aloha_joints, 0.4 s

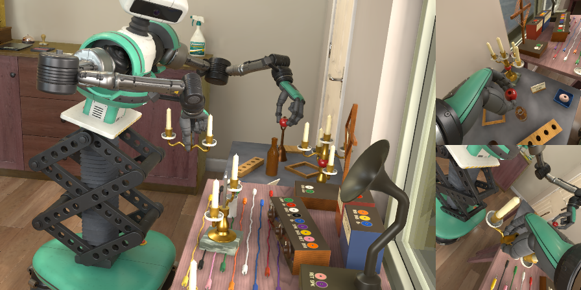R joints 63 100 -50 127 134 -72 -82, 351 -267 199, 2 7 -100, -20 98 6, 17, tips 15 30 125, 24 61 126, 6 63 126, -10 43 55, -22 42 51. L joints 75 42 -50 96 77 -67 21, 599 78 202, -18 -33 -92, -88 48 0, 26, tips 15 -26 124, 24 -67 126, 6 -67 125, -10 -43 56, -22 -42 51. Torso joints 129. Base. Camera 695 -1703 703, -17 93 -32, 98 20 6
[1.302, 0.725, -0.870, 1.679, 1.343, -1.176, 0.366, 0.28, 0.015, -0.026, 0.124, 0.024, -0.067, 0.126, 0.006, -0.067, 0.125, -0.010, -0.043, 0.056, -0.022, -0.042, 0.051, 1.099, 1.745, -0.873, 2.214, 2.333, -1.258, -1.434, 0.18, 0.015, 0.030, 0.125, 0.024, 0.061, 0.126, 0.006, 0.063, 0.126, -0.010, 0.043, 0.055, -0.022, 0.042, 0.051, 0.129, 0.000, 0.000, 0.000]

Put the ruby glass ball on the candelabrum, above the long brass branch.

[1.323, 0.590, -0.922, 1.741, 1.370, -1.227, 0.331, 0.12, 0.016, -0.036, 0.122, 0.023, -0.062, 0.124, 0.006, -0.062, 0.124, -0.010, -0.042, 0.056, -0.021, -0.041, 0.051, 1.100, 1.746, -0.872, 2.215, 2.334, -1.259, -1.433, 0.02, 0.016, 0.042, 0.121, 0.023, 0.053, 0.124, 0.006, 0.056, 0.123, -0.010, 0.044, 0.055, -0.021, 0.042, 0.051, 0.129, 0.000, 0.000, 0.000]
